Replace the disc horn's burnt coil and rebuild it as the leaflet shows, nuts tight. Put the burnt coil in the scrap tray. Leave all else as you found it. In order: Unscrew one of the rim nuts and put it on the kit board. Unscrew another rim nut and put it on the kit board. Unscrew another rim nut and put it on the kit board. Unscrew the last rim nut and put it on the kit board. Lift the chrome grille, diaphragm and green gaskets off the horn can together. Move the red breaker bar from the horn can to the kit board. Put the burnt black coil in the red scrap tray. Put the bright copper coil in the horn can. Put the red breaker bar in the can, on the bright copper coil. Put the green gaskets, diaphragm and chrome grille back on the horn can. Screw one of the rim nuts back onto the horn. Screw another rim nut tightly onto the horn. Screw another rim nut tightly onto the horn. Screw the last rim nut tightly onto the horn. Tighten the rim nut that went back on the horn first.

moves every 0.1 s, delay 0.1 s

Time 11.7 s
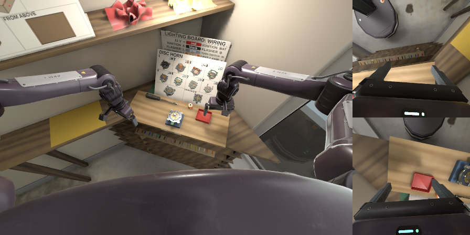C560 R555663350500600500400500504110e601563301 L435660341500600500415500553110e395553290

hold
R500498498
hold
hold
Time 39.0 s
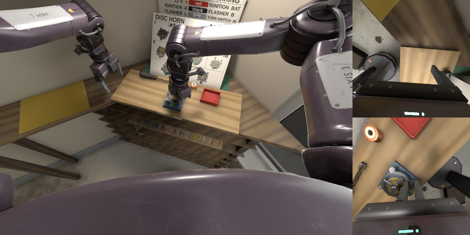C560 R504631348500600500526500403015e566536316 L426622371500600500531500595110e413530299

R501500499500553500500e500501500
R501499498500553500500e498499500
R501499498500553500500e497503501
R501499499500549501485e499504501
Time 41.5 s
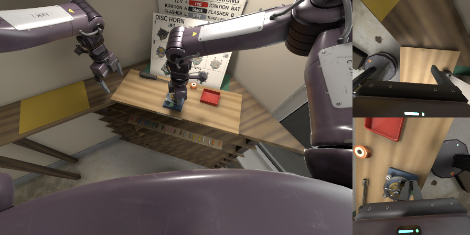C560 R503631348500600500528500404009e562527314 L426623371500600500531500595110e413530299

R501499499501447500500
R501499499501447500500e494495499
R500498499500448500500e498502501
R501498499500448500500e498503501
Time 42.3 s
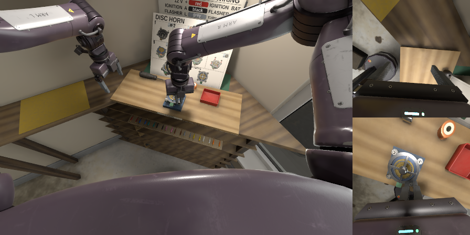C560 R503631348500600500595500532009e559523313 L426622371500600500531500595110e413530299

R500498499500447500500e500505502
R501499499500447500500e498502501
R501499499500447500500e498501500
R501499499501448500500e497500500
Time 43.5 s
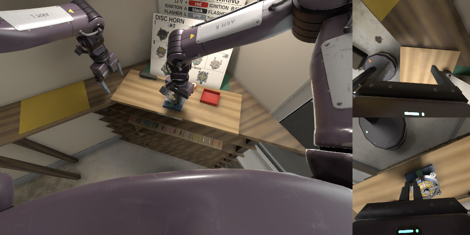C560 R503631348500600500411500545009e557520312 L426623371500600500531500595110e413530299

R501499499500497500500
R501499499
hold
hold
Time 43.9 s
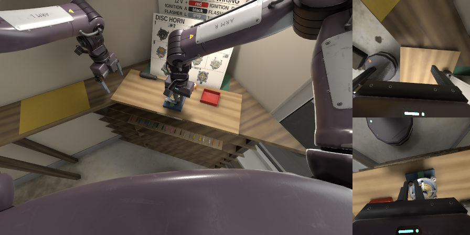C560 R503631348500600500409500541015e557520312 L426623371500600500531500595110e413530299

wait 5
R501500499
hold
hold
hold
R501499498500522500500
R501499498500544500500
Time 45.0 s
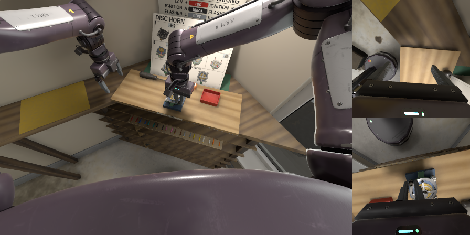C560 R504631348500600500410500544015e557520312 L426623371500600500531500595110e413530299

R502500499500552500500
R502500499500553500500
R501499499500553500500
R500499499501553500500
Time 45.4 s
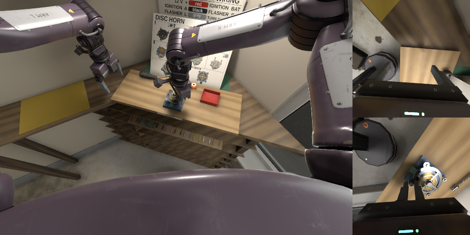C560 R504631348500600500468500595015e561526314 L426623371500600500531500595110e413530299

R500500499501552500500
R501500499500552501500
R501499499500553501500
R501499499500553500500
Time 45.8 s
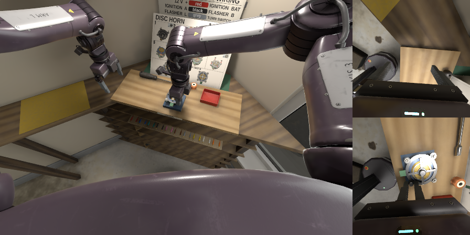C560 R504631348500600500555500584015e565534315 L426623371500600500531500595110e413530299

R501499499500553500500e500511502
R501500498500552500500e497504501
R500500499500552500500e496503501
R500499499500553500500e498499500
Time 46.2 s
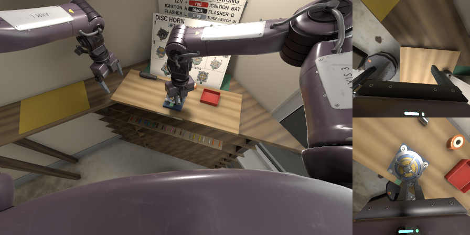C560 R504631348500600500596500529015e566536316 L426623371500600500531500595110e413530299

R501499499500553500500e497499500
R501499498500553500500e497499500
R500499498500553500500e497503501
R501499499500552500500e497502501
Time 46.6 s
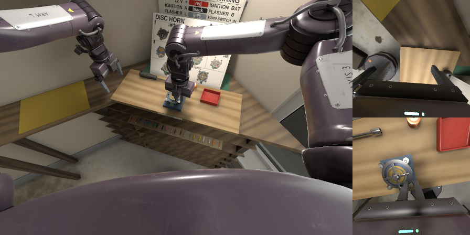C560 R503631348500600500582500442015e566536316 L426622371500600500531500595110e413530299

R501500499500552500500e497503501
R501500499500553500500e498500500
R501500499500553501500e499500500
R501499499500553500500e499499500
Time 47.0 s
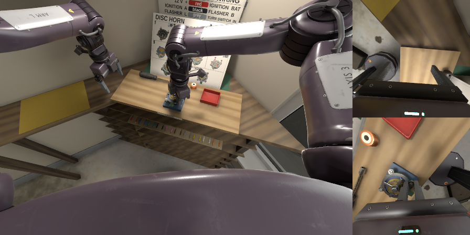C560 R504631348500600500515500401015e566536316 L426622371500600500531500595110e413530299

R501499498500553500500e497503501
R500499498500553500500e496503501
R500499499500552500500e497503501
R501499499500549500485e498499500
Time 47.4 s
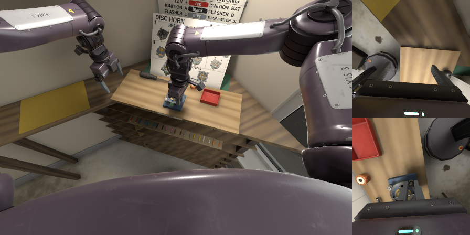C560 R503631348500600500440500420015e566537316 L426623371500600500531500595110e413530299

R501500499500532501500
R501499499500513500500
hold
hold
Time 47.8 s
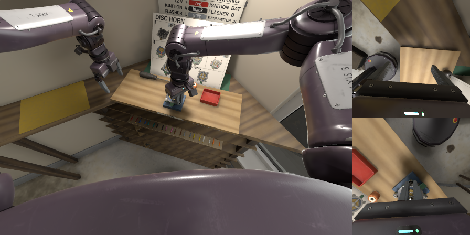C560 R504631348500600500419500441009e566536316 L426622371500600500531500595110e413530299

hold
hold
R501499498500477500500
R501499499500455500500e494490499
R501499499500448500500
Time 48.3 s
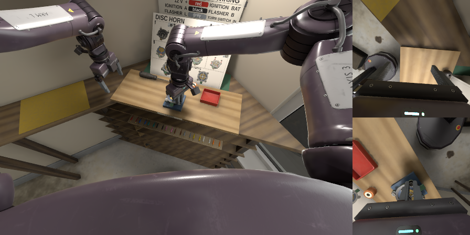C560 R504631348500600500435500424009e566536316 L426622370500600500531500595110e413530299

R500499499500447500500e491486498
R500499499500447500500
R500499499500447500500
R501499499501447500500e491487497
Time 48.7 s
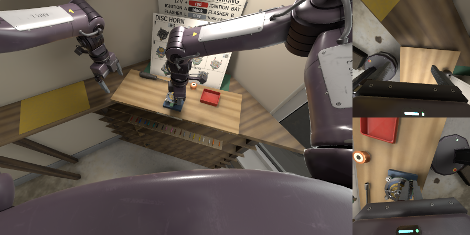C560 R504631348500600500520500402009e562529315 L426623371500600500531500595110e413530299

R501499499501447500500
R501499499500448500500
R501499499500448500500e494497499
R501499499500447500500e499501500
